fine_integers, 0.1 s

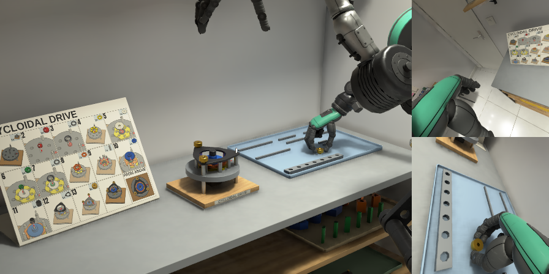R 194 -595 821, 1 -1 -100, 100 3 1, 22, tips 15 28 124, 24 66 125, 6 65 125, -10 40 66, -21 39 60. L 540 188 1366, 0 1 -100, -100 0 0, 96, tips 15 12 123, 21 -106 124, 4 -106 125, -13 -107 122, -28 -104 102. Base. Camera 624 1385 1572, -2 -94 -34, -100 3 0
19364,-59497,82124,21836,22410,48,2247,1524,2794,12419,2409,6551,12532,614,6530,12526,-995,4042,6576,-2144,3902,5967,54009,18771,136561,-22193,22191,68,9600,1511,1203,12308,2107,-10567,12423,399,-10621,12530,-1252,-10690,12154,-2813,-10440,10220,0,0,0

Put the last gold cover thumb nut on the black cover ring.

19357,-59484,82120,21833,22411,48,533,1524,3194,12419,2409,6051,12532,614,6030,12526,-998,4044,6569,-2121,3904,5972,54019,18783,136555,-22194,22191,68,9600,1511,1202,12308,2107,-10567,12423,399,-10621,12530,-1252,-10690,12154,-2812,-10440,10220,-11,-1,-5
